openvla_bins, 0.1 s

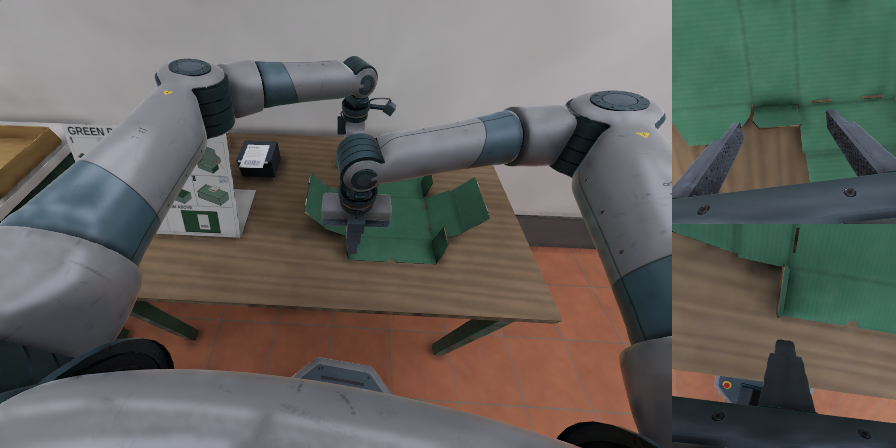R 39 55 610, 0 59 81, 100 3 -3, 0. L 49 -178 783, 0 59 81, 1 81 -59, 102. Base. Head 9 54. Camera 639, 0 -58 -81

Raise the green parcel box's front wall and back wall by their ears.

128 128 128 128 128 128 0 128 128 128 128 128 129 203 128 128 128 128 128
